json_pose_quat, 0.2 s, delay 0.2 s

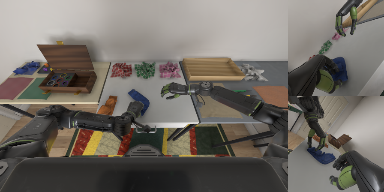R 445 -139 851, 12 48 -87, 22 85 49, 24, tips 15 27 124, 21 66 125, 4 67 125, -13 67 122, -27 68 110. L 364 24 806, 26 -8 -96, -91 32 -27, 22, tips 15 -28 124, 21 -65 125, 4 -65 125, -13 -66 122, -27 -68 109. Base. Head 0 55. Camera 94 -1 1363, 57 0 -82, 0 -100 0
{"right": {"position": [0.445, -0.139, 0.851], "rotation": [0.029, 0.120, 0.960, 0.251], "gripper": 0.024, "thumb": [0.015, 0.027, 0.124], "index": [0.021, 0.066, 0.125], "middle": [0.004, 0.067, 0.125], "ring": [-0.013, 0.067, 0.122], "little": [-0.027, 0.068, 0.110]}, "left": {"position": [0.364, 0.024, 0.806], "rotation": [0.084, -0.574, 0.807, -0.110], "gripper": 0.022, "thumb": [0.015, -0.028, 0.124], "index": [0.021, -0.065, 0.125], "middle": [0.004, -0.065, 0.125], "ring": [-0.013, -0.066, 0.122], "little": [-0.027, -0.068, 0.109]}, "base": [0.000, 0.000, 0.000], "head": [-0.002, 0.961]}

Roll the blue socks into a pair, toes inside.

{"right": {"ring": [-0.012, 0.067, 0.122], "little": [-0.027, 0.069, 0.110]}, "left": {"position": [0.363, 0.023, 0.814], "rotation": [0.045, -0.575, 0.815, -0.061], "gripper": 0.041, "thumb": [0.015, -0.018, 0.124], "index": [0.021, -0.075, 0.125], "middle": [0.004, -0.075, 0.125], "ring": [-0.013, -0.076, 0.122], "little": [-0.027, -0.078, 0.109]}, "head": [-0.004, 0.961]}
